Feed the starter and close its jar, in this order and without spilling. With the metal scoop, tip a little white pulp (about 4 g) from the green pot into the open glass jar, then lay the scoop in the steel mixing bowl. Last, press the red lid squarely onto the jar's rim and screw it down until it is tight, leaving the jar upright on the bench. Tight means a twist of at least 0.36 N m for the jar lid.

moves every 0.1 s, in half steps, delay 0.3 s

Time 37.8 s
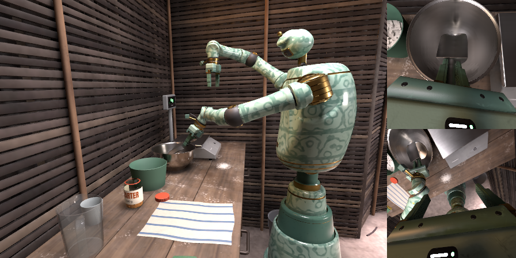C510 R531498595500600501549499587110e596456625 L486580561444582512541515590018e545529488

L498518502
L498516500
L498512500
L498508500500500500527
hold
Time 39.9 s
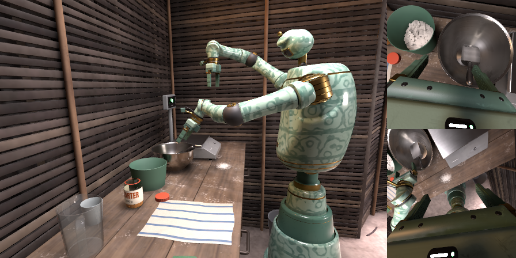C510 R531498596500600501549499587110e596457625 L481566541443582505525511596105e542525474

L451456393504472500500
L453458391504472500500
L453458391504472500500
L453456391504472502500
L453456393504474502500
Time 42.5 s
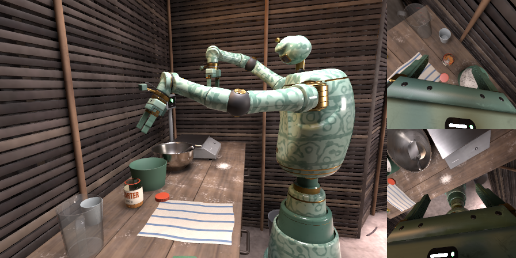C510 R531506595501600501549499587110e595464626 L449537465447582478461500592105e539512446

R502542500e496540512 Le490520500
R500542500e496542512 Le490522500
R502542500e494542512 Le488524500
R502540500e494542512 Le488524502
R502538500e494540510 Le488524502
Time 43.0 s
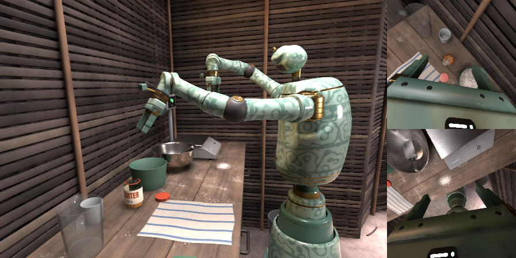C510 R531517596501600501548499587110e593475629 L449537465447582477460500592105e537518446

R502534500e494540510 L502500498e488524502
R502530500e494538510 Le488522502
R502526500e496534508 Le488520504
R502524498e496530506 Le490516504
R502520498500500500500e496524506 L500500500e492512504
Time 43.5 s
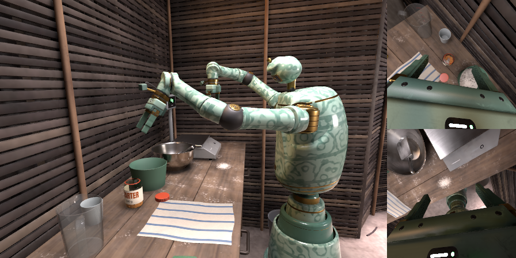C510 R531529596501600501549499587110e592487632 L449537465447582477460500592105e533525446

R504514500e498516506 L500500500e494508502
R504508500e500512506 Le496506502
hold
R502502498
hold
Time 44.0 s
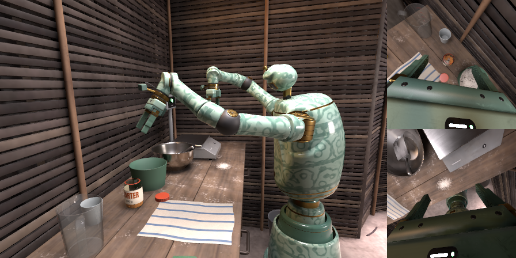C510 R531535596501600501549499587110e591494634 L449537465447582477460500592105e531529447

hold
hold
L502504500
L502520500
L500540500
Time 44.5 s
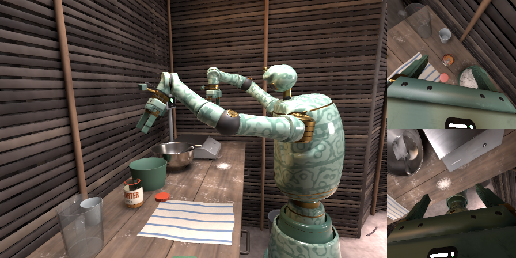C510 R531535595501600501549499587110e590495634 L449537465447582477460500592105e531529447

L498560500
L500574502
L500584500
L500588500
L500586500500502500500
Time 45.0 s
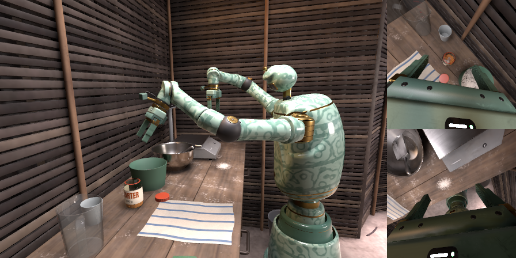C510 R531535595501600501549499587110e590495634 L449547465447582477460500592105e531534445

L500578502
L500564502
L500548502
L502526500
hold
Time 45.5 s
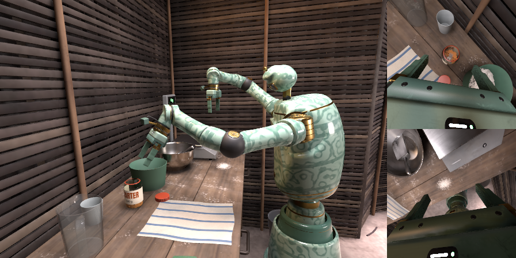C510 R531535595501600501549499587110e590495634 L448570466447582477461500592105e533547439

hold
hold
L496514498
L490528496
L484542492
L482550490
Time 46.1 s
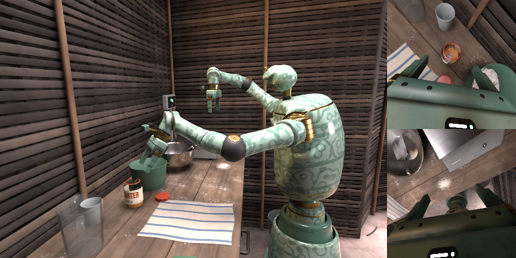C510 R531535595501600501549499587110e590495634 L449575466447582477461500592105e534550439

L480552491
L478550491
L478544489
L480540489
L480534491
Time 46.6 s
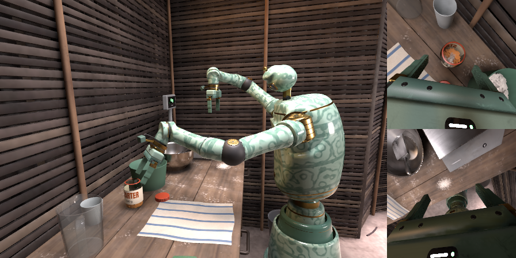C510 R531535595501600501549499587110e590495634 L444587463448582477461500592105e534554440

L480528491
L484522494
L490516494
L496508498
L500502500
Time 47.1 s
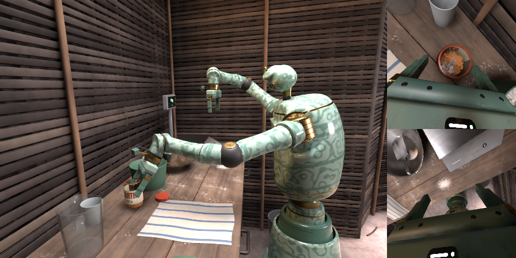C510 R531535595501600501549499587110e590495634 L438598461448582477461500592105e533557445

hold
hold
L500498498500500500460
L500498498500500500460
L502498500500500500460
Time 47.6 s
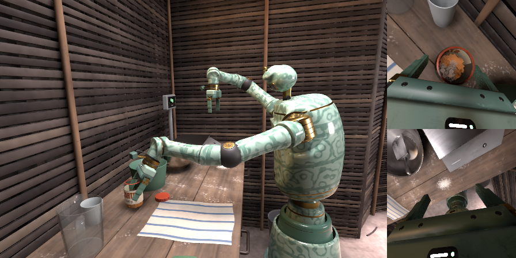C510 R531535595501600501549499587110e590495634 L436601460447582477461500592105e532558447

L502500500500500500490
L502498500500500500490
L504488502500500500490
L510474504
L522462511
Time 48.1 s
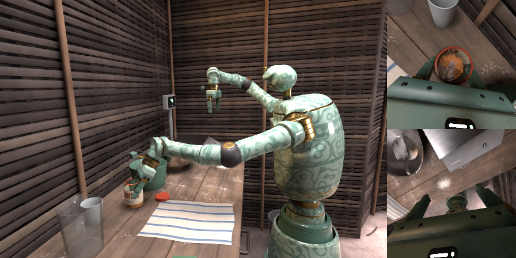C510 R531535595501600501549499587110e590495634 L436600460447582477461500592070e532558447

L538456517
L557460521e515492456
L575468528
L589478530
L597486532
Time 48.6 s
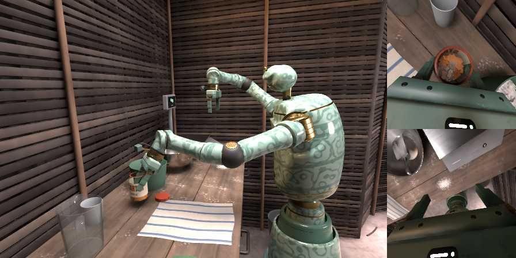C510 R531535595501600501549499587110e590495634 L442593463447582477461500592070e533557442

L599492537
L599496543
L595500552
L588502560
L582504568
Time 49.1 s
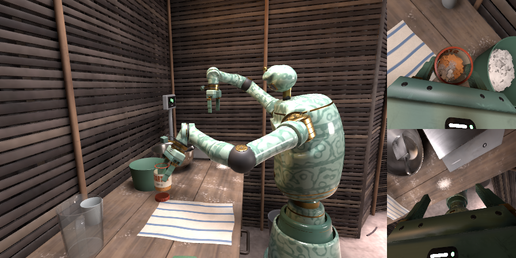C510 R531535595501600501549499587110e590495634 L467589472446581477461500592070e539557430

L578508570
L570514564
L563522554
L549526539
L533530525
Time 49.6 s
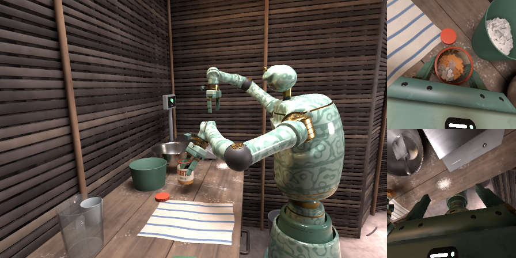C510 R531535595501600501549499587110e590495634 L490591490447582477461500592070e537556433

L520526513
L510518506
L506508502
hold
hold
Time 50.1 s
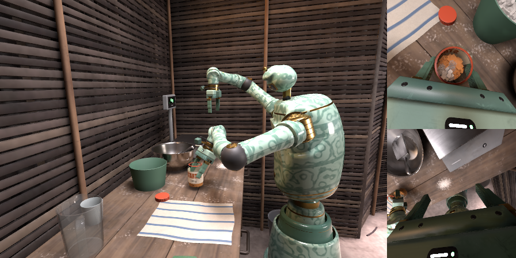C510 R531535595501600501549499587110e590495634 L499598498447582477461501592070e535558439

L500498500
hold
hold
L502502500
L502506500
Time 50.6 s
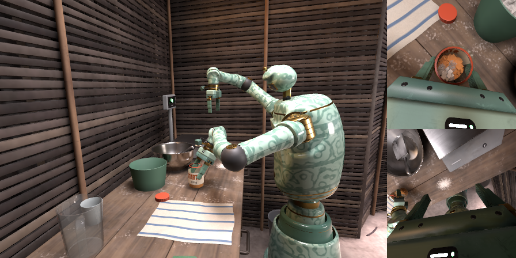C510 R531535595501600501549499587110e590495634 L499599498447582477461501592070e535559439

L502508500
L502508500
L502498500
hold
hold
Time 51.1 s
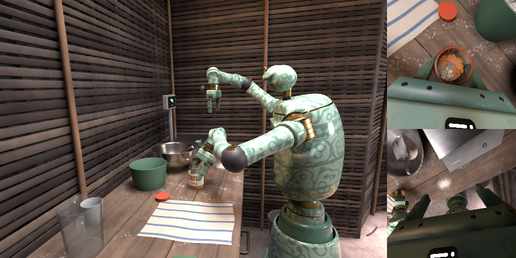C510 R531535595501600501549499587110e590495634 L499600498447582477461501592070e535560439

hold
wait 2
R500502498500500500496 L500498500500500500536
R490516484496498502500
R479534467492494506500
R471546457488494508500 L502494500
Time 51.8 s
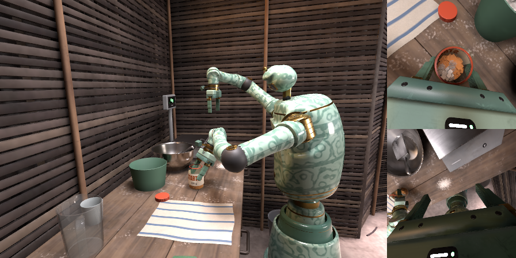C510 R531535595501600501549499587110e590495634 L499600498447582477461501592070e535560439

R469550449484496508500 L504484500
R472552437480496507500 L506464502
R474556427478498507500 L508446502500498500500
R476558417472500507500 L512428504502498500500
R478558409468502507500 L512416502502496500496
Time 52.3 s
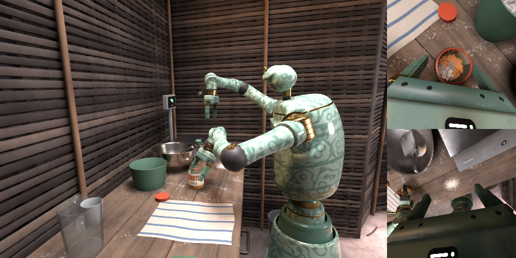C510 R525545586497600492545509589106e584502634 L500599498447582477461501592106e535558439

R484554404464506505500 L502424494502484496500
R489550396458510501500 L490438486504474492490
R491546392454514499500 L477460475508460488500
R497540400456516497500 L469478471512452486500
R500522436472512497500e492522496 L479490479508466490500
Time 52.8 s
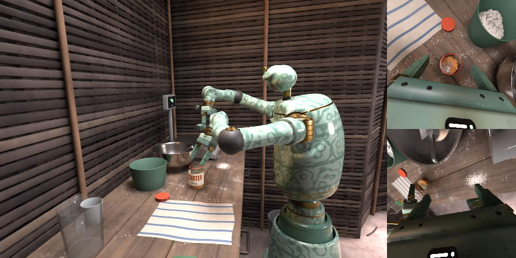C510 R519561563491594467545534583106e574518633 L501580498449583476456499590102e532542441

Re506462498
R502498496e512438496
Re512438492
R502500500e510440486
Re512440482 Le500502500
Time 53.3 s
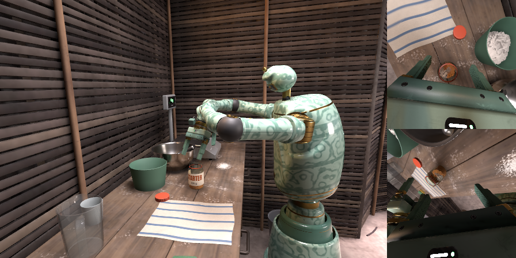C510 R518570543488581443554554565106e570527631 L496575493465588469431499573092e532533441

R502502484492504498500e504462482 L494498494504490498496
R501512444472514493500e486512488 L475500477510462492500
R500520414458524489500e476544491 L457502465516440486500
R500522410452530483500e474560493 L449502463520434487500
R500516416450532481500e476560491 L451500463522434491500
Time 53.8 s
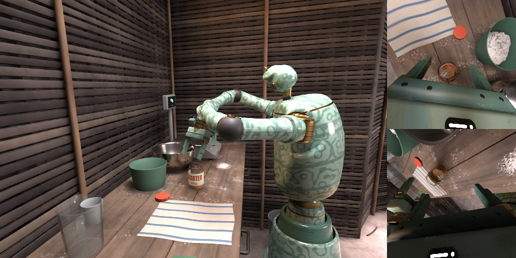C510 R518570542488579440555555563106e572513628 L496574493467589469429498571088e532533441

R500512426451536479500e480546487 L451500465524434495500
R500512436453538477500 L449508465524434499500
R495514448455538475500 L447524467524434501500
R495514458457540473500 L447542469524436503500
R495516470461540473500 L449558471522440507500
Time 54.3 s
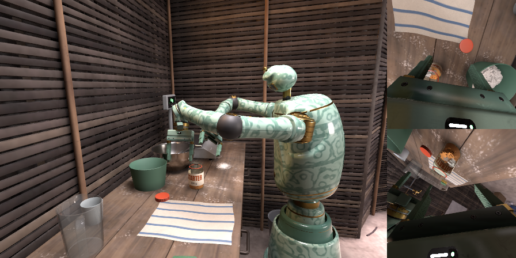C510 R518575519478551417576562518106e566525624 L483575483495597475401499517088e532531443

R495520480465540475500 L453564473518446506500
R496524488467538475500 L461558477514456506500
R496526498471538475500 L472544485510470506500
R500528504475536477500e494560492 L488520494506486504500
R502528506478534481500e500570500
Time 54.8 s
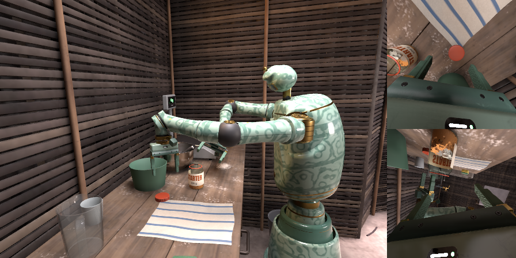C510 R516580509455527415586539467106e561531616 L468588474502600496409500459088e531539444

R504528510482530484500e502566500 L502500500
R506526512484528484500
R508524512486524486500
R506518510490518492500
R504510506496510496500
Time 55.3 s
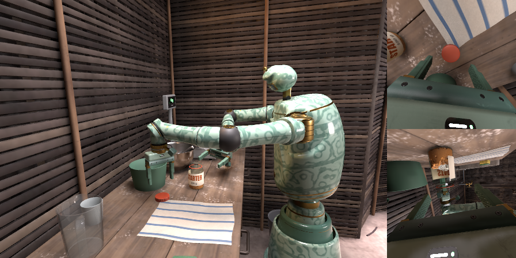C510 R516588510433520428574510434106e560547615 L465593472500600501416501446088e531542444

hold
hold
hold
hold
R502498498
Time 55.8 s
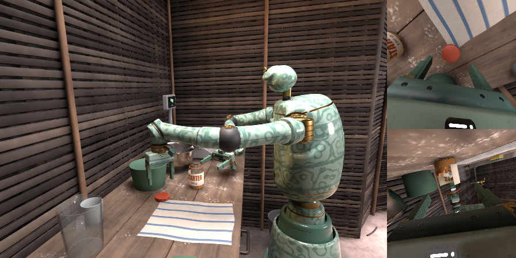C510 R517592512426521437565500424106e561555614 L465594472500600500416500446088e531542444

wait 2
R492506494 L500512502
R480516487 L500528502
R472524481 L502540502
R467528477 L502548502
R465526475 L502548502
